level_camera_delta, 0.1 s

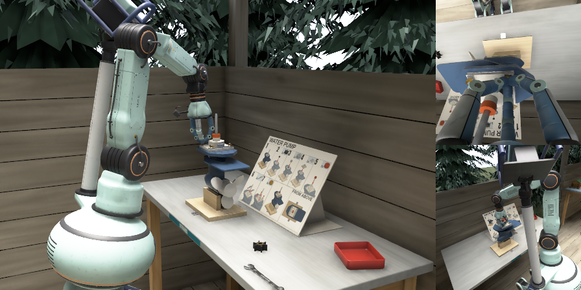R -59 315 1680, 11 99 -4, 17 2 99, 0, tips 0 -7 145, 8 2 145, -8 3 145. Base. Camera 1313, 0 20 98, 100 0 0

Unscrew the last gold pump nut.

R501504499493445502500t500506497i489495494m510496494 B500500500
